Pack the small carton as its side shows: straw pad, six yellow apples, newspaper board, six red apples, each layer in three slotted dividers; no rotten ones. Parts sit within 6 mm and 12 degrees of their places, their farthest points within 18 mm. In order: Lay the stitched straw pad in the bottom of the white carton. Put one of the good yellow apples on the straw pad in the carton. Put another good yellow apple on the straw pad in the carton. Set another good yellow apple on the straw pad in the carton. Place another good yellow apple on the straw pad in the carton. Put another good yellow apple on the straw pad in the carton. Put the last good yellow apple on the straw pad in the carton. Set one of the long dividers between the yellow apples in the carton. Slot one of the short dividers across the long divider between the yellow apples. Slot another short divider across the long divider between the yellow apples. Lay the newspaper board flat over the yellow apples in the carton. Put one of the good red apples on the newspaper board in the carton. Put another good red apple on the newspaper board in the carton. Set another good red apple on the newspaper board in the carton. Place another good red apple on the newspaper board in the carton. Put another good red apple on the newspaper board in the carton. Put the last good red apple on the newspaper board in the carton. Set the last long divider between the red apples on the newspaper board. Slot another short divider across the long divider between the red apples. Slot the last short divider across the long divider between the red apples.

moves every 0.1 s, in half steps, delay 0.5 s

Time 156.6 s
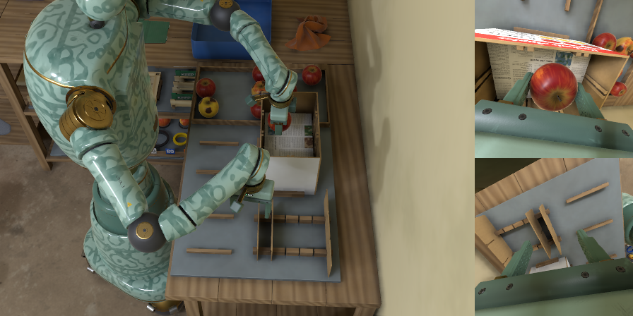C552 R502814454500600501402499521078e442777417 L524819535503597523513477597069e485756583

hold
L498502500
hold
hold
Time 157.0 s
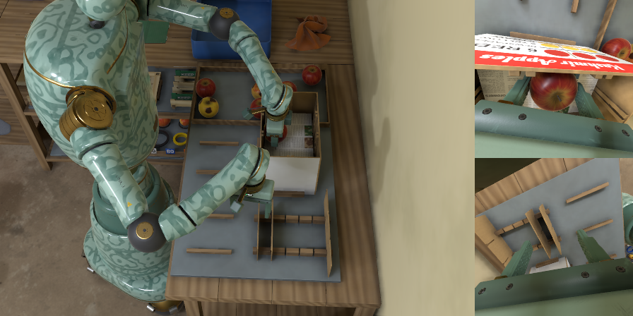C552 R502814454500600501402500521078e442777417 L522830535503597523513477597069e484762583

hold
hold
hold
hold
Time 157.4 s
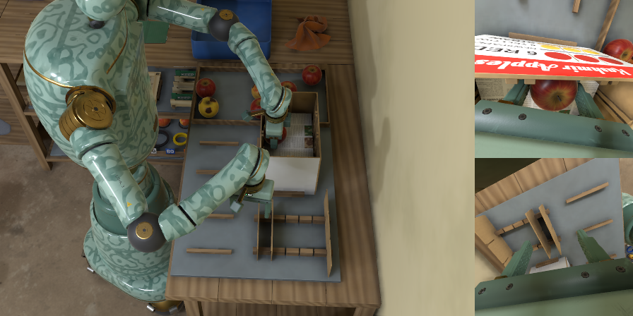C552 R502814454500600501402500521078e442777417 L522831535503597523513477596069e484762583

L500498500500500500500
hold
hold
hold
L498500500500500500506
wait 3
